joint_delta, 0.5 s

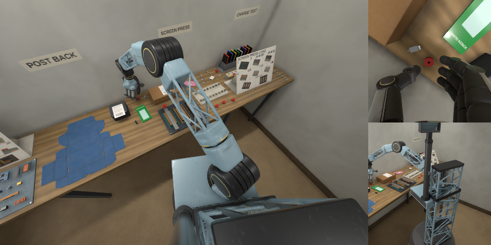R joints -28 56 10 68 -8 52 -113, 784 486 66, 6 8 -99, -87 49 -1, 42, tips 0 -34 176, 30 32 178, 0 32 178, -30 32 178. Torso joints 488. Base. Camera 8 194 805, 52 -7 -85, -14 -99 0

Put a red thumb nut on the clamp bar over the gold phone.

R500529500497494474502499t500500501i500500500m500500500r500500500 B500500500
